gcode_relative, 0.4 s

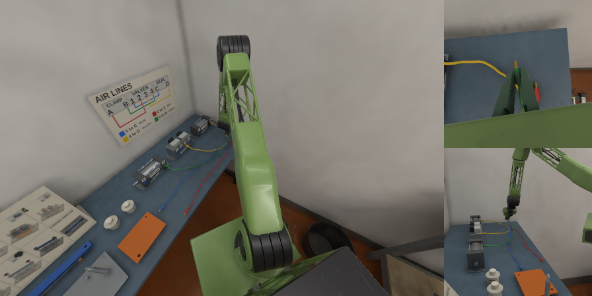R 860 -276 64, 45 -41 -79, -67 -74 0, 13. Base. Head -23 47. Camera 14 163 877, 63 -27 -73, -39 -92 0

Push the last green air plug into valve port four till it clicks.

G91 G1 X8.7 Y76.4 Z42.3 A0.1 B0.2 C23.2 S0.5
